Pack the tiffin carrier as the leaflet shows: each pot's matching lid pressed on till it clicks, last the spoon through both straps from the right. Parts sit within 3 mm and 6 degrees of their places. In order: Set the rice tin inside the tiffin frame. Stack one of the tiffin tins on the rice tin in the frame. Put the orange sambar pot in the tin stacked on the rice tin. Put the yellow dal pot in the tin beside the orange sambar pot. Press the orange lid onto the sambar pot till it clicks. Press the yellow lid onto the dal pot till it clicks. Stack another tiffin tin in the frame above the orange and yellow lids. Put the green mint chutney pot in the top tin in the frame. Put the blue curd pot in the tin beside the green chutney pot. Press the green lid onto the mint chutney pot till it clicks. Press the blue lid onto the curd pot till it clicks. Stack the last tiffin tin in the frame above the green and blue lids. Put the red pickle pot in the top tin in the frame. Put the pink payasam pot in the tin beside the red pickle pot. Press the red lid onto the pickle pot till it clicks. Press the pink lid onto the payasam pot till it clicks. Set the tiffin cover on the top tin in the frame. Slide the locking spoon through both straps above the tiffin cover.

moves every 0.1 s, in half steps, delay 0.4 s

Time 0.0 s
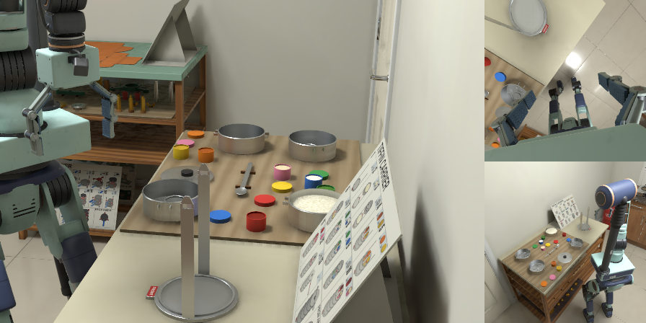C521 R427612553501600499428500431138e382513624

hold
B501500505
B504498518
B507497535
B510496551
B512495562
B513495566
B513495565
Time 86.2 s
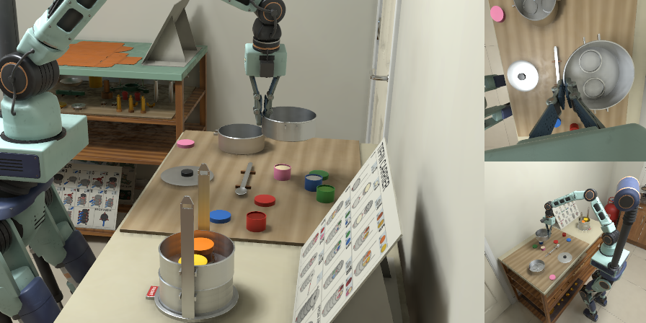C521 R517629657500598518600499505004e438530620

R456468401500504500500
R456468401499504502500
R458468400499504502500
R459470403500504500500
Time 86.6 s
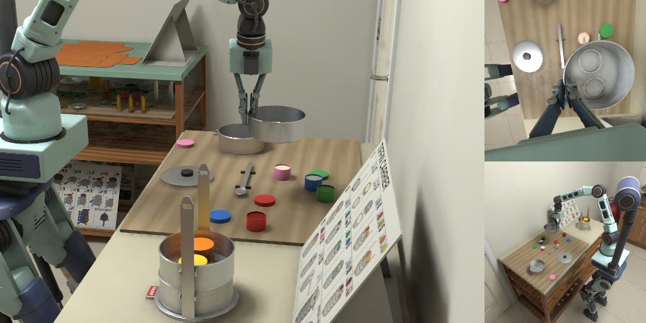C521 R507621633500598518600500502004e423522613

R457468402500504500500
R457468402498504499500
R459468403498504499500
R457468402499504502500
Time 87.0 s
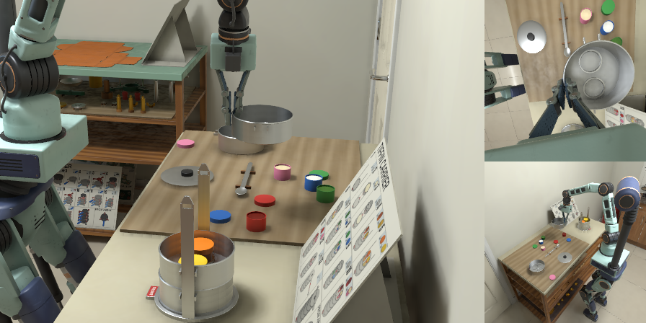C521 R499615614500598518600500499004e415519611

R457470402499504502500
R457472402500506500500
R458470404
R458470400498504499500
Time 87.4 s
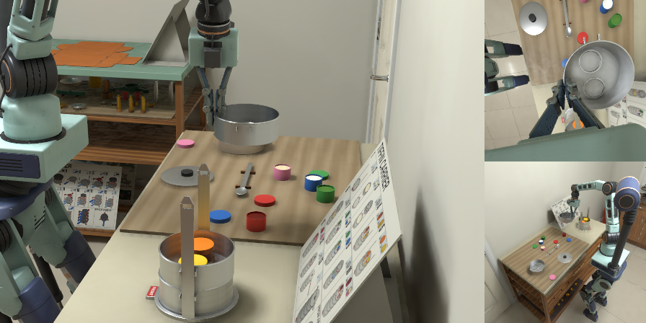C521 R489608592501598518600499496004e408517608

R458472400498504499500
R461482399500504500500
R466490395500504500500e501530443
R473504399
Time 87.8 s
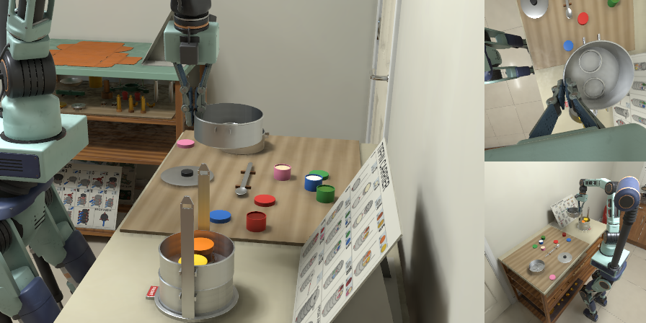C521 R480601571502598518600500493004e405518603

R477512411498502499500
R485516427
R490518441
R493516459
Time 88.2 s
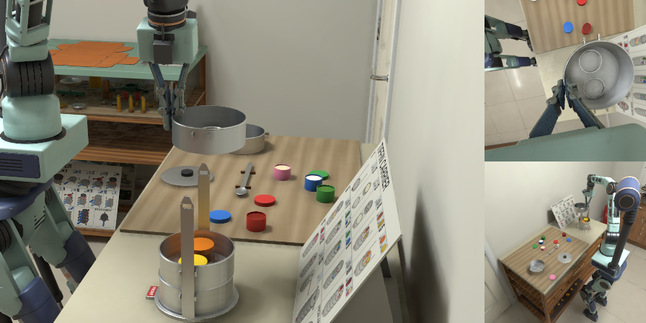C521 R472597548502598518599500490004e405523593

R496510475
R498502487
hold
R500500500
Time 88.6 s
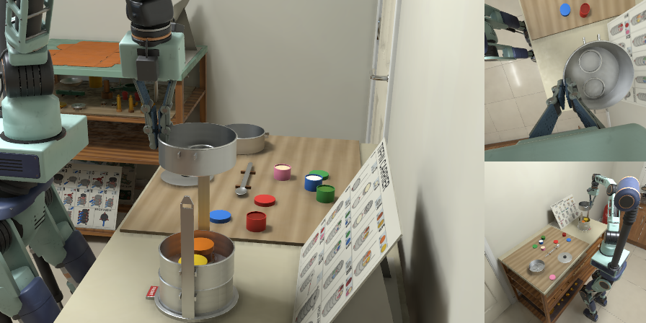C521 R469601531502598518599500489004e407530583

hold
hold
hold
hold
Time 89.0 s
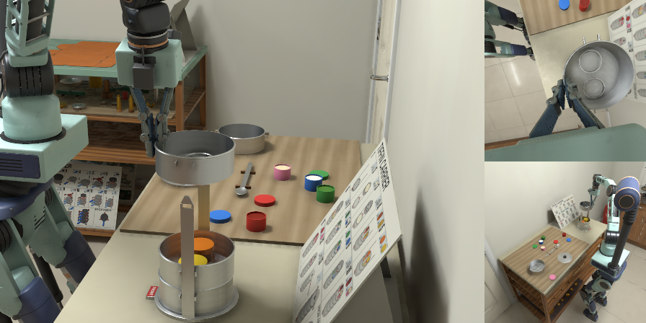C521 R468602528502599517599500489004e407532581

R502502497500498500500
R504506493498494499500
R503524495
R501542498
R500562500
R500576500
R498582499
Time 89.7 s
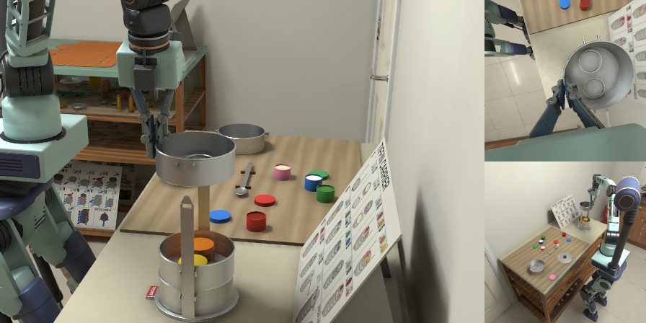C521 R468603527502599517600500491004e408533580

R498582499
R500580500
R502572501
R502554501
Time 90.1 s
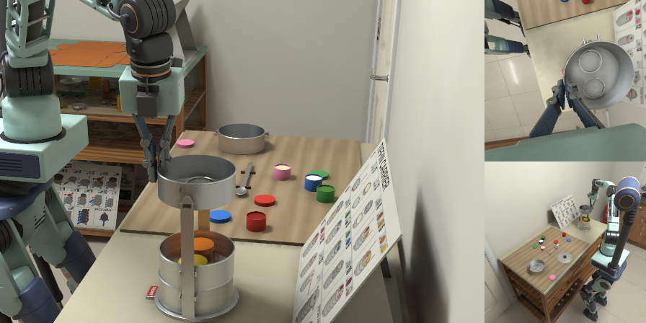C521 R469616527502599517600500492004e408534579

R500540500
R500526500
R500518500
hold
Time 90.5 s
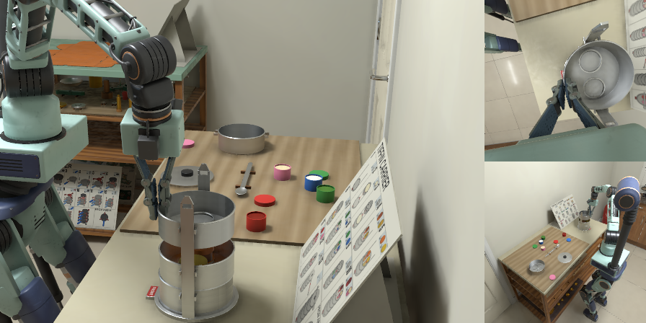C521 R469634527502599517600500492004e409538575

hold
R500502500
hold
R500502500500500500540
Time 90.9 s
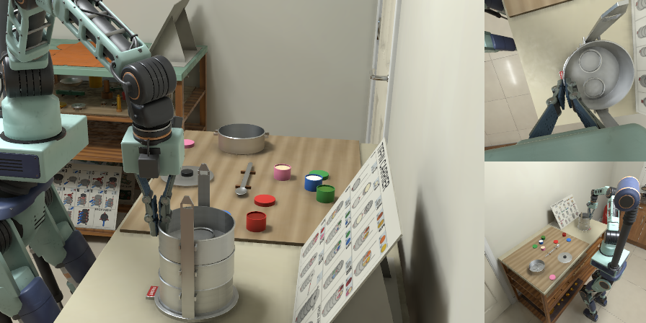C521 R469640527502599516600499492004e409539574

R500502500500500500540
R500500500500500500540
R500498500500500500540
R500488500500500500533
R500470500
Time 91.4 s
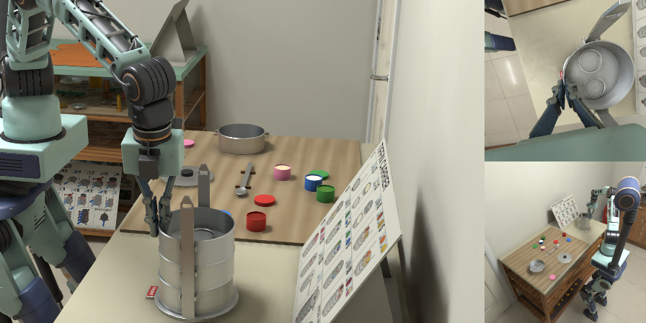C521 R469640527502599516600499492004e409540574

R498444503
R495422513
R487426539502502501500
R474452573503506499500
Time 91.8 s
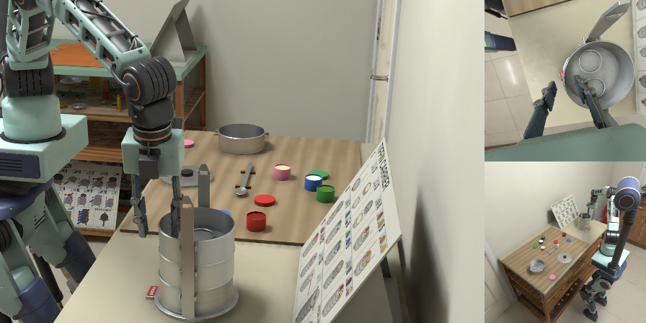C521 R469639527502599517600499492053e409539574

R476482594503506499500
R490498602502506501500
R517510602503506502500
R543516594504506500500
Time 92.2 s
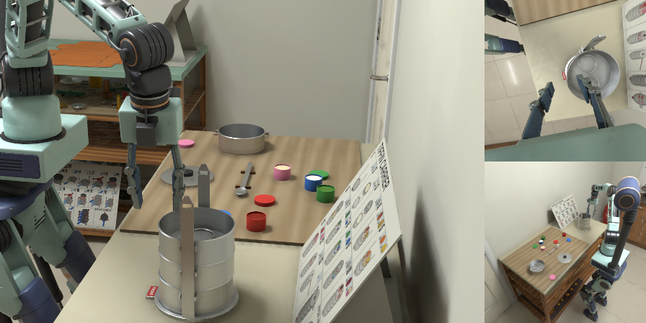C521 R467625531502599517600499491058e406533580

R563518583504508500500
R575520573504508500500
R582522570504508500500
R581522567503506499500
